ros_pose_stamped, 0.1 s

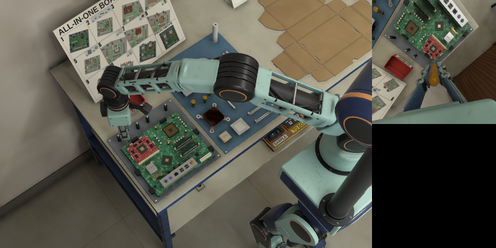R 503 422 144, 1 1 -100, -85 53 0, 18. Base. Camera -184 678 1521, 38 -27 -88, -61 -80 -2
pose: {position: {x: 0.5027, y: 0.4217, z: 0.1439}, orientation: {x: -0.485, y: 0.875, z: 0.002, w: 0.006}}
gripper: {position: 0.0182}
base: {forward: 0.0000, left: 0.0000, turn_left: 0.000}

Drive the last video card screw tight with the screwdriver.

pose: {position: {x: 0.5039, y: 0.4210, z: 0.1439}, orientation: {x: -0.672, y: 0.740, z: 0.004, w: 0.006}}
gripper: {position: 0.0000}
base: {forward: 0.0001, left: 0.0001, turn_left: 0.000}
